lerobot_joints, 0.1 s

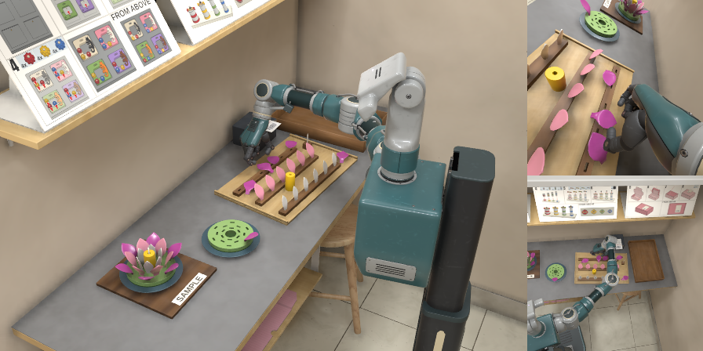R joints 67 65 -65 50 109 -89 -79, 510 -497 47, -19 -8 -98, 43 89 -15, 30, tips 16 16 107, 16 78 108, 6 44 74, -10 40 66, -21 39 60. Torso joints 649. Base. Camera -10 1113 1125, 25 -79 -56, -95 -30 0
{"j1.pos": 67.1, "j2.pos": 64.7, "j3.pos": -64.6, "j4.pos": 49.5, "j5.pos": 108.6, "j6.pos": -89.2, "j7.pos": -78.9, "grip.pos": 31, "thumb_x.pos": 16.2, "thumb_y.pos": 16.2, "thumb_z.pos": 106.8, "index_x.pos": 16.0, "index_y.pos": 78.0, "index_z.pos": 107.6, "middle_x.pos": 6.2, "middle_y.pos": 44.0, "middle_z.pos": 73.7, "ring_x.pos": -9.8, "ring_y.pos": 40.3, "ring_z.pos": 66.0, "little_x.pos": -21.4, "little_y.pos": 39.1, "little_z.pos": 59.7, "t1.pos": 649.2, "forward.pos": 0.0, "left.pos": 0.0, "turn_left.pos": 0.0}

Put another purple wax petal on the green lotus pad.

{"j1.pos": 66.9, "j2.pos": 64.6, "j3.pos": -64.6, "j4.pos": 49.4, "j5.pos": 108.8, "j6.pos": -89.3, "j7.pos": -79.8, "grip.pos": 31, "thumb_x.pos": 16.2, "thumb_y.pos": 15.9, "thumb_z.pos": 106.6, "index_x.pos": 16.0, "index_y.pos": 77.7, "index_z.pos": 106.8, "middle_x.pos": 6.2, "middle_y.pos": 44.0, "middle_z.pos": 73.8, "ring_x.pos": -9.8, "ring_y.pos": 40.3, "ring_z.pos": 65.9, "little_x.pos": -21.1, "little_y.pos": 39.2, "little_z.pos": 59.2, "t1.pos": 649.2, "forward.pos": -0.1, "left.pos": -0.1, "turn_left.pos": 0.0}
